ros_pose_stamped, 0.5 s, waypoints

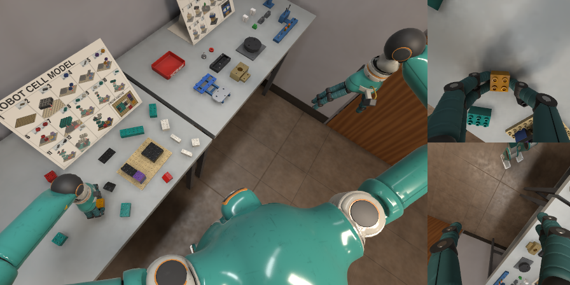R 333 -383 344, 1 0 -100, 40 92 0, 126, tips 0 -75 146, 12 74 147, -12 74 147. L 339 440 21, 0 0 -100, 99 -12 0, 29, tips 0 25 146, 12 -21 147, -12 -21 147. Base. Camera 96 189 875, 38 -24 -89, -32 -94 12
right_pose: {position: {x: 0.3333, y: -0.3831, z: 0.3441}, orientation: {x: 0.206, y: 0.979, z: 0.001, w: 0.004}}
right_gripper: {position: 0.1261}
right_thumb: {thumb_x: 0.0000, thumb_y: -0.0749, thumb_z: 0.1456}
right_index: {index_x: 0.0115, index_y: 0.0736, index_z: 0.1467}
right_middle: {middle_x: -0.0115, middle_y: 0.0736, middle_z: 0.1467}
left_pose: {position: {x: 0.3392, y: 0.4401, z: 0.0209}, orientation: {x: -0.749, y: -0.662, z: 0.001, w: 0.000}}
left_gripper: {position: 0.0286}
left_thumb: {thumb_x: 0.0000, thumb_y: 0.0247, thumb_z: 0.1459}
left_index: {index_x: 0.0115, index_y: -0.0209, index_z: 0.1474}
left_middle: {middle_x: -0.0115, middle_y: -0.0211, middle_z: 0.1475}
base: {forward: 0.0000, left: 0.0000, turn_left: 0.000}

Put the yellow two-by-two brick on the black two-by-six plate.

right_pose: {position: {x: 0.3334, y: -0.3830, z: 0.3440}, orientation: {x: 0.206, y: 0.979, z: 0.001, w: 0.004}}
left_pose: {position: {x: 0.3393, y: 0.4402, z: 0.0257}, orientation: {x: -0.749, y: -0.662, z: 0.001, w: 0.000}}
left_gripper: {position: 0.0103}
left_thumb: {thumb_x: 0.0000, thumb_y: -0.0095, thumb_z: 0.1285}
left_index: {index_x: 0.0115, index_y: 0.0047, index_z: 0.1355}
left_middle: {middle_x: -0.0115, middle_y: 0.0045, middle_z: 0.1356}
